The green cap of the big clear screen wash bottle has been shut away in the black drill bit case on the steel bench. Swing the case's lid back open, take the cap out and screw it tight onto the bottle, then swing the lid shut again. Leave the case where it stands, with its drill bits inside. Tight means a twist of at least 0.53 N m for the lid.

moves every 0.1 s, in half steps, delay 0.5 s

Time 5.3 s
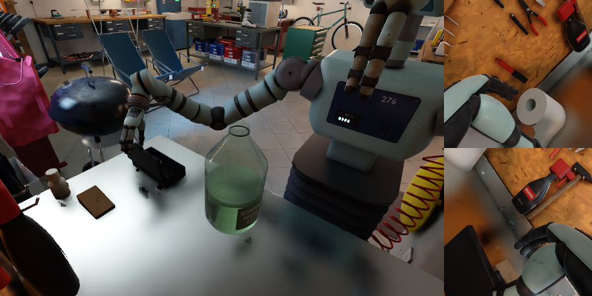C534 R439598392497598478488478403060t513502604i518575605m503575605e500596445 L543518318500600500561500579081t513510603i518411604m503411605e626496313

R532518557511466501500t500498500i500502500
R526532542511466503500
R518536524511468503500
R511536509509472501500
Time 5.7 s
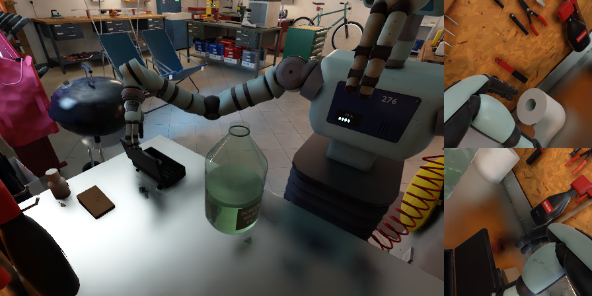C534 R443594399501599488512488401065t513501604i518578605m503578605e496588451 L543518318500600500561500579081t513510603i518411604m503411605e626496313

R507528504506480500500
R505514503504488501500
R505504503
R504498501
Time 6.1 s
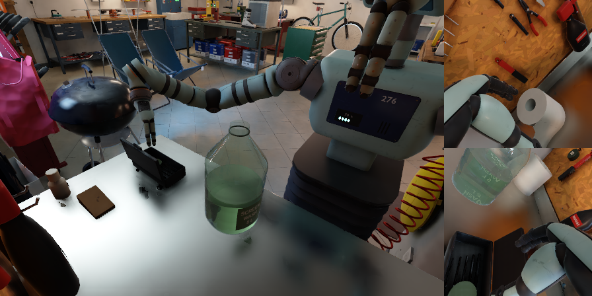C534 R448601409500600497537497407069t513499604i518580605m503580605e497586458 L543518318500600500561500579081t513510603i518411604m503411605e626496313

hold
hold
hold
Lt500503499i500496498m500498499
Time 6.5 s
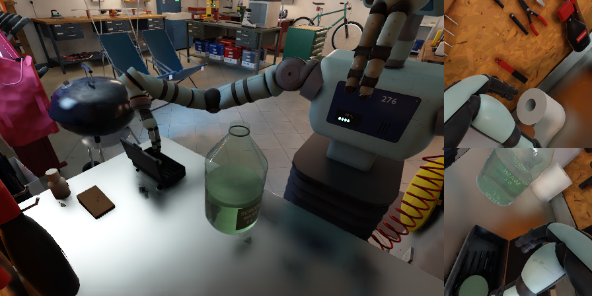C534 R448606410500600500547500412069t513499604i518580605m503580605e497586457 L543518318500600500561500579081t513510603i518411604m503411605e626496313

Lt500510495i500489494m500493496
Lt498515491i500484490m500487492
Lt500517488i500482488m500486491
Lt500512490i500486490m500486490
Lt500507493i500491492m500490492
Li500494494
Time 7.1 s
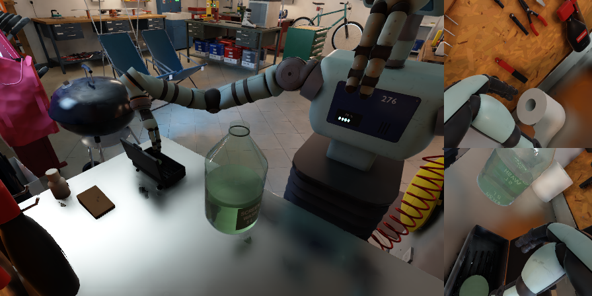C534 R448606410500600500546500411069t513499604i518580605m503580605e497586457 L543518318500600500561500579081t513511603i518410604m503410605e626496313

Lt501501499i500495495
Lt501501499i500496495
Li500497496
Li501497495
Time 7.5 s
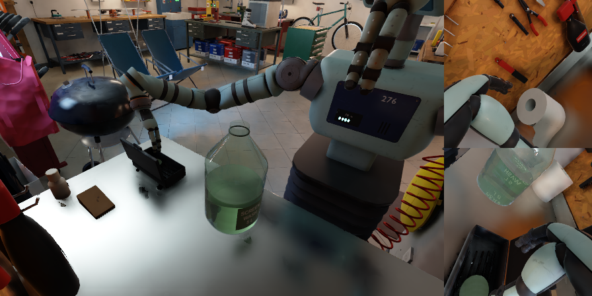C534 R448606410500600500546500411069t513499604i518580605m503580605e497586457 L543518318500600500561500579081t512529591i518394595m503393594e626496313

Li501497496
Li501497496
Li500500499
R502498501 L502498501
R501506502 L502500506501500504500
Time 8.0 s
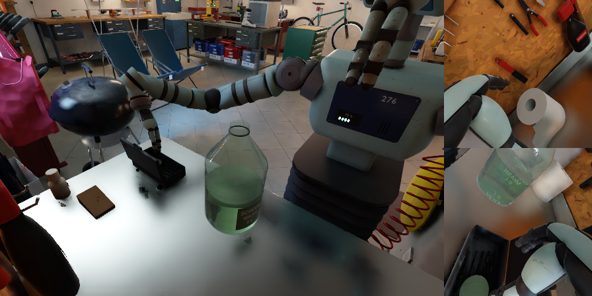C534 R448606410500600500546500411069t513499604i518580605m503580605e497586457 L543518318500600500561500579081t513531589i517391593m503389591e626496313

R499518504t500501500i500499500m500499500 L497500511504500505500
R496534507 L489502520508502506500
R491546511t500502500 L484506528509502510500
R489554512t500513501i500492501m500495500 L481508533510502514500
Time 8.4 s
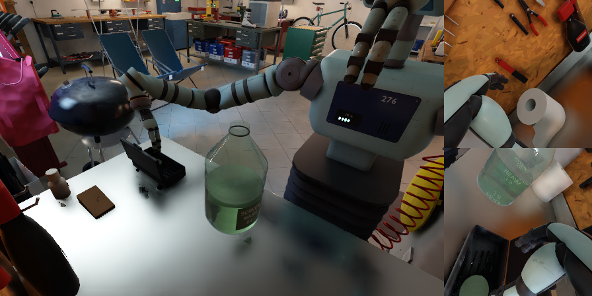C534 R448606410500600500546500411069t513499604i518580605m503580605e497586457 L543518318500600500561500579081t513531589i518389589m503389591e626496313

R493558511t500503500i500497500m500497500 L480508537513504515500
R498554507t500511500i500493500m500496500 L480508537515504514500
R501544504t500496499i500502499m500499500 L480510537515502514500
R502532501 L478510536513502515500
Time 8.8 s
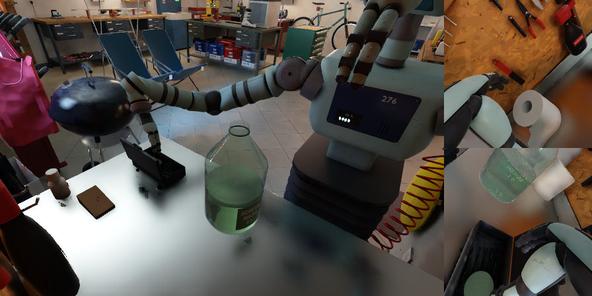C534 R447612411500600500546500411067t513499604i518579605m503580605e498590455 L541519321496600504562499578081t513531589i518390590m503389591e625497313

R502520501i500503500m500501500 L478508538513504515500
R502510501 L480508537513504515500
R504504499t500506500i500494500m500495500 L480510536513502515500
R504498499t500512500i500488500m500489500 L478510538513502515500
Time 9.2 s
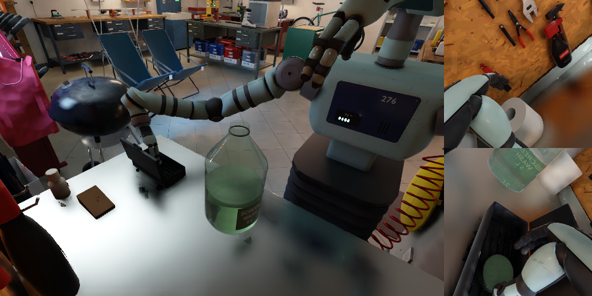C534 R445625413501600500546500411054t513508605i518573606m503576605e500594451 L535522330486598514564498577081t513531589i518390590m503389591e623499312

Ri500489500m500488500 L478510538515504514500
Rt500509500i500496500m500497500 L476510537515504514500
Rt501522496i499488498m500496499 L478510536513502515500
Rt503537489i499478495m500492498 L481512535513502515500
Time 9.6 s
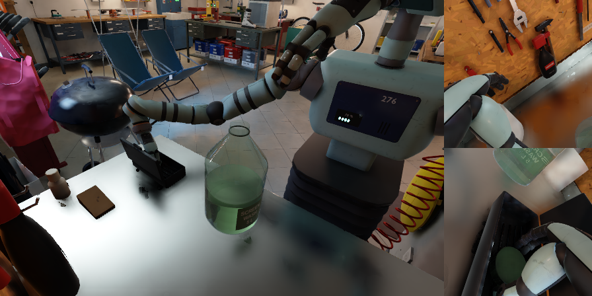C534 R445630413500600500546500411060t513503604i518576605m503576605e501596450 L529524338476594524566498575081t513531589i518390590m503389591e620502312

Rt504539486i499474493m500488497 L485516532513504515500
Rt505540485i499471492m501485496 L491522524513504515500
Ri499470492m501484496 L496528516513502515500
Rt504537486i499472492m501486496 L501536510514502512500
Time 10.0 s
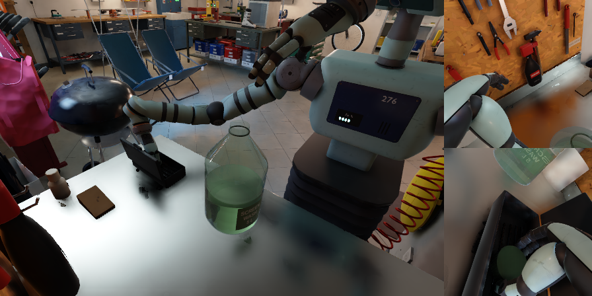C534 R445630413500600500546500411045t513511604i518568605m503568605e501596450 L522527347466588534567497574081t513531589i518390590m503389591e616506312

R502494501t503533489i500476495m500488498 L504540507514502512500
R502488501t502527492i500481496m500491498 L506540505513502515500
R504476499t501521496i500485498m500493499 L506540506513504515500
R506462498t501516497i499489498m501495499 L504540507512504513500
